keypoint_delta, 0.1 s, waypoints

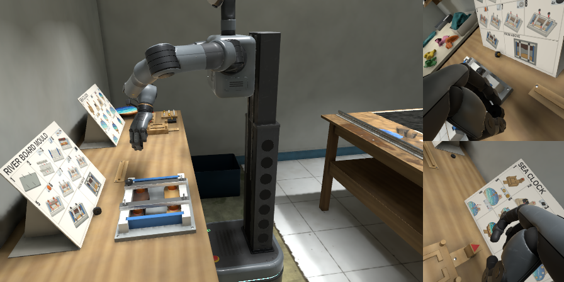R -395 376 1730, 0 100 -1, -75 -1 -67, 11, tips 17 27 108, 26 65 109, 6 44 75, -13 40 66. L -305 454 1139, -1 100 1, 15 -1 99, 20, tips 16 -27 124, 25 -62 125, 6 -64 124, -14 -42 56. Base. Camera 590, -1 36 93, 100 2 0

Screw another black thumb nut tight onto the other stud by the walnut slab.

R500500501t500500500i501501500m500500499r500500500 L505500405486500483514500513t501490498i500506498m500504499r500500500 B500500499
